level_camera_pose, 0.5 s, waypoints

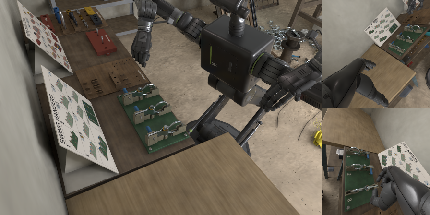R -55 674 941, 0 100 -1, -20 -1 -98, 12, tips 17 28 106, 18 66 108, 6 43 74, -10 40 66, -22 39 59. L 382 548 584, 0 100 0, 98 0 22, 96, tips 15 12 123, 21 -106 124, 4 -106 125, -13 -107 122, -28 -104 102. Base. Camera 861, 2 71 71, 100 -2 0
R486669485500600499480499402012t500500500i500500500m500500500r500500500l500500500 L596637396500600500598500522096t500500500i500500500m500500500r500500500l500500500 B500500500

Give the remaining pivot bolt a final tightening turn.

R484669490500600500477500403012i500500501
